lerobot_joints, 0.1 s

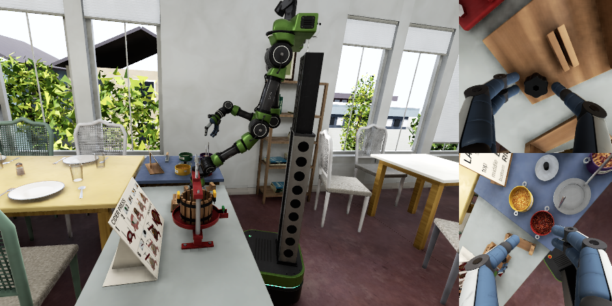R joints -7 -9 118 33 -66 120, 507 -116 1067, 35 2 -94, -48 -85 -20, 51, tips 0 -35 145, 12 34 147, -12 34 147. L joints 12 5 53 39 -27 122, 474 277 748, -2 1 -100, 97 -26 -2, 51, tips 0 35 145, 12 -34 147, -12 -33 146. Torso joints 819. Base. Camera 120 1483 1386, 14 -95 -27, -99 -16 5
{"right_j1.pos": -7.1, "right_j2.pos": -8.8, "right_j3.pos": 118.2, "right_j4.pos": 32.7, "right_j5.pos": -65.6, "right_j6.pos": 120.1, "right_grip.pos": 41, "right_thumb_x.pos": 0.0, "right_thumb_y.pos": -34.8, "right_thumb_z.pos": 145.5, "right_index_x.pos": 11.5, "right_index_y.pos": 33.6, "right_index_z.pos": 146.5, "right_middle_x.pos": -11.5, "right_middle_y.pos": 33.7, "right_middle_z.pos": 146.8, "left_j1.pos": 12.5, "left_j2.pos": 4.8, "left_j3.pos": 52.5, "left_j4.pos": 39.4, "left_j5.pos": -27.2, "left_j6.pos": 121.7, "left_grip.pos": 41, "left_thumb_x.pos": 0.0, "left_thumb_y.pos": 34.8, "left_thumb_z.pos": 145.0, "left_index_x.pos": 11.5, "left_index_y.pos": -33.8, "left_index_z.pos": 146.6, "left_middle_x.pos": -11.5, "left_middle_y.pos": -33.3, "left_middle_z.pos": 146.3, "t1.pos": 819.0, "forward.pos": 0.0, "left.pos": 0.0, "turn_left.pos": 0.0}

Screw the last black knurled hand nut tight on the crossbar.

{"right_j1.pos": -7.1, "right_j2.pos": -8.8, "right_j3.pos": 118.1, "right_j4.pos": 32.7, "right_j5.pos": -65.6, "right_j6.pos": 120.1, "right_grip.pos": 41, "right_thumb_x.pos": 0.0, "right_thumb_y.pos": -35.2, "right_thumb_z.pos": 145.7, "right_index_x.pos": 11.5, "right_index_y.pos": 33.8, "right_index_z.pos": 146.6, "right_middle_x.pos": -11.5, "right_middle_y.pos": 33.9, "right_middle_z.pos": 146.7, "left_j1.pos": 12.5, "left_j2.pos": 4.8, "left_j3.pos": 52.4, "left_j4.pos": 39.6, "left_j5.pos": -27.1, "left_j6.pos": 121.5, "left_grip.pos": 40, "left_thumb_x.pos": 0.0, "left_thumb_y.pos": 32.9, "left_thumb_z.pos": 145.0, "left_index_x.pos": 11.5, "left_index_y.pos": -31.3, "left_index_z.pos": 146.6, "left_middle_x.pos": -11.5, "left_middle_y.pos": -31.4, "left_middle_z.pos": 146.2, "t1.pos": 819.0, "forward.pos": 0.1, "left.pos": 0.2, "turn_left.pos": 0.0}
